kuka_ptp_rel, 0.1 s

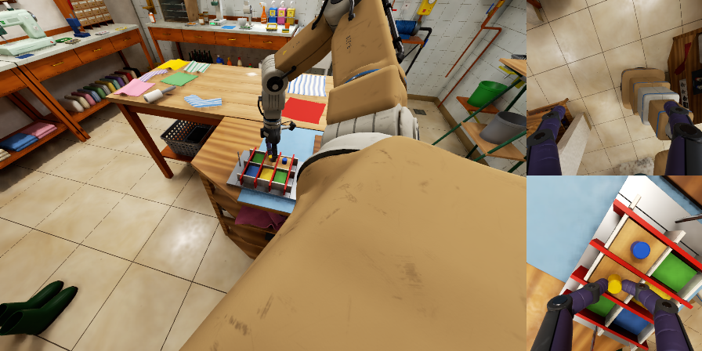R joints -35 119 -2 107 -46 11 -14, 282 -524 76, -1 0 -100, -71 71 1, 14, tips 0 -15 145, 0 16 146. L joints -18 146 36 111 -69 49 -122, 330 336 340, 0 0 -100, 0 -100 0, 126, tips 0 75 146, 0 -74 147. Torso joints 581. Base. Head -60 50. Camera 54 -68 566, 32 -55 -77, -87 -50 0

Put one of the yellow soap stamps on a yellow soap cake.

R: GRIP(18.0)
R: SET_thumb({thumb_x 0.0, thumb_y -2.4, thumb_z 0.2})
R: SET_index({index_x 0.0, index_y 2.2, index_z 0.1})
